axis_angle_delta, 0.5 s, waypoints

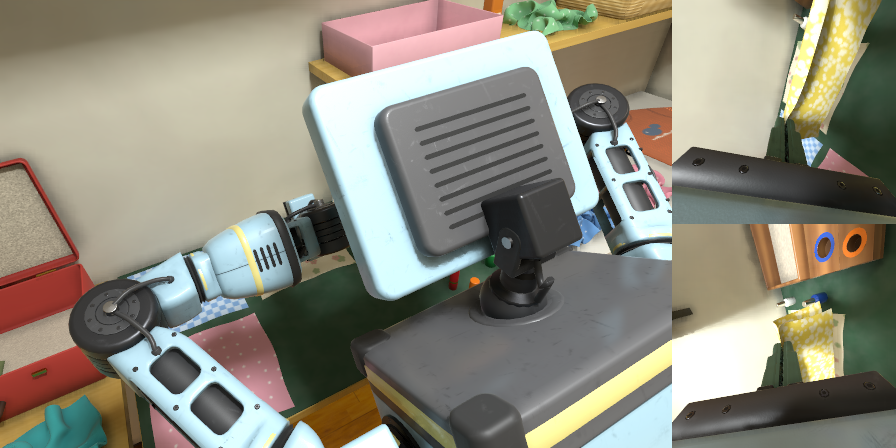R 583 -78 222, 83 0 -56, -56 1 -83, 2. L 582 104 223, 83 0 -56, -56 0 -83, 2. Base. Camera -68 303 762, 71 -32 -63, -46 -89 -7

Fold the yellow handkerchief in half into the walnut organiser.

right position: 0.1 0.0 0.0; rotation: 0.19 0.88 0.44 0.8; gripper: 0.0
left position: -0.1 0.1 0.0; rotation: 0.22 0.97 0.01 0.5; gripper: 0.0
base: 1.8 -7.0 0.0
